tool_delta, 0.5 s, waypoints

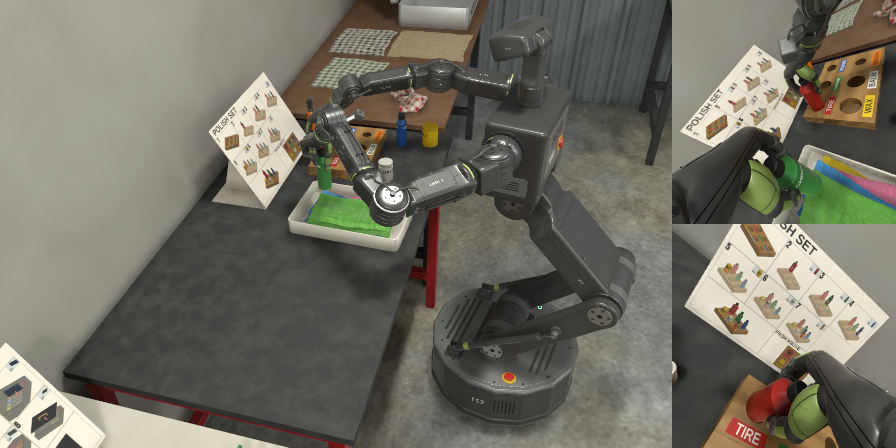R -115 1095 1865, 0 100 0, -95 0 32, 42, tips 16 15 124, 24 72 125, 7 72 125, -10 43 56, -22 42 51. L -108 1033 1624, 0 100 1, 55 1 -84, 34, tips 15 -18 124, 24 -68 125, 7 -65 125, -10 -43 56, -22 -42 51. Base. Camera 1206, -4 61 79, 100 6 0

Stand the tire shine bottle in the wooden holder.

R500499508500500500486t501516498i499492498m500493498r500500500l500500500 L500500500499500499486t501485497i499508498m500506498r499500500l501501500 B500500500
